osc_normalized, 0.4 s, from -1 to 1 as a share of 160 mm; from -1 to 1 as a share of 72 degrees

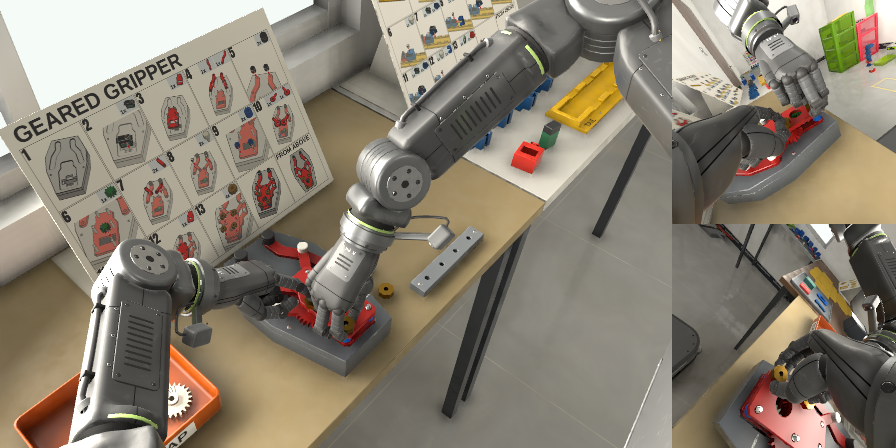R 439 -43 75, 0 -3 -100, 6 100 -3, 16, tips 12 25 104, 20 54 105, 5 53 105, -8 34 51, -18 33 46. L 513 1 66, -32 -17 -93, 14 97 -22, 0, tips 27 -65 79, 24 -92 102, 4 -33 54, -8 -31 50, -19 -31 46. Base. Camera 200 316 701, 40 -56 -72, -80 -59 1

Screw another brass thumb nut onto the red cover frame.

[-0.002, -0.005, -0.001, 0.003, 0.001, -0.121, 0.97, 0.000, 0.007, -0.004, 0.000, 0.000, 0.000, 0.002, -0.008, -0.004, 0.001, -0.001, -0.013, -0.003, 0.007, -0.015, 0.000, 0.000, 0.000, 0.000, 0.000, 0.000, 1.00, 0.000, 0.000, 0.000, 0.000, 0.000, 0.000, 0.000, 0.000, 0.000, 0.000, 0.000, 0.000, 0.000, 0.000, 0.000, 0.000, 0.000, 0.000]
